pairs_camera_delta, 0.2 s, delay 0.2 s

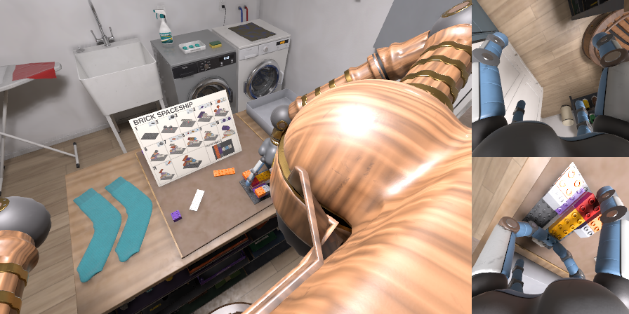R 152 61 911, 0 66 75, -49 -66 58, 25, tips 0 -22 163, 116 0 177, 0 22 163, -115 0 177. L -706 475 377, 0 66 75, 65 -57 51, 195, tips 0 110 179, 110 0 179, 0 -110 179, -110 0 179. Base. Head -50 48. Camera 1665, 0 -66 -75

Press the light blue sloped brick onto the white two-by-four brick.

R: position x=-1 y=+9 z=+10 rotation rx=-0.2 ry=+0.0 rz=+0.1 grip=-15 thumb thumb_x=+0 thumb_y=+14 thumb_z=-11 index index_x=+0 index_y=+0 index_z=+0 middle middle_x=+0 middle_y=-22 middle_z=-16 ring ring_x=-1 ring_y=+0 ring_z=+0 | L: position x=+0 y=-1 z=+1 | base forward=+0 left=+0 turn_left=+0.0
